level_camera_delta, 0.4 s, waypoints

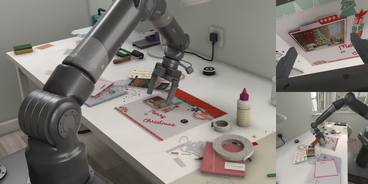R 45 674 1401, -37 90 -24, 56 0 -83, 109. Camera 702, -2 42 91, 100 5 0

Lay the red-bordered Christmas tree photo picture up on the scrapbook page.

R500469500
